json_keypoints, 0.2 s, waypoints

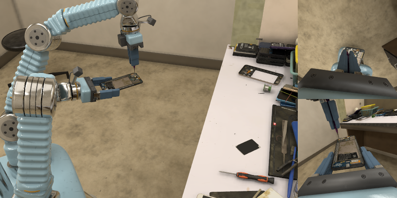R 424 94 16, 98 -4 -21, -4 -100 0, 75. L 528 120 77, 0 0 -100, -4 -100 0, 7. Camera 166 -832 695, 31 72 -62, 90 -44 -6
{"right": {"points": [306.4, 98.3, 41.3, 425.4, 141.3, 16.0, 421.9, 46.6, 16.4]}, "left": {"points": [528.7, 119.4, 197.0, 527.8, 106.1, 77.0, 528.9, 133.5, 77.1]}}

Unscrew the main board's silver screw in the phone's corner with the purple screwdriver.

{"right": {"points": [306.3, 98.2, 41.4, 425.2, 136.2, 16.3, 422.1, 51.5, 16.6]}, "left": {"points": [528.4, 119.1, 194.5, 527.7, 109.4, 74.5, 528.4, 129.4, 74.5]}}
